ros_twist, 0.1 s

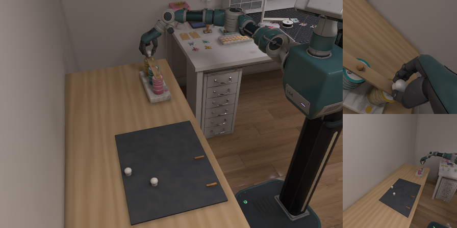R 466 -696 157, 7 -6 -100, 100 -7 7, 13, tips 14 31 124, 24 58 125, 6 61 125, -10 43 56, -22 42 50. Base. Camera 825 700 948, -25 -72 -64, -94 34 -3

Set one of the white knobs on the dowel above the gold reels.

twist: {linear: {x: 0.000, y: 0.001, z: -0.020}, angular: {x: 0.00, y: 0.00, z: 0.00}}
gripper: {position: 0.000}
thumb: {thumb_x: 0.000, thumb_y: 0.000, thumb_z: 0.000}
index: {index_x: 0.000, index_y: 0.000, index_z: 0.000}
middle: {middle_x: 0.000, middle_y: 0.000, middle_z: 0.000}
ring: {ring_x: 0.000, ring_y: 0.000, ring_z: 0.000}
little: {little_x: 0.000, little_y: 0.000, little_z: 0.000}
cmd_vel: {linear: {x: 0.000, y: 0.000}, angular: {z: 0.00}}
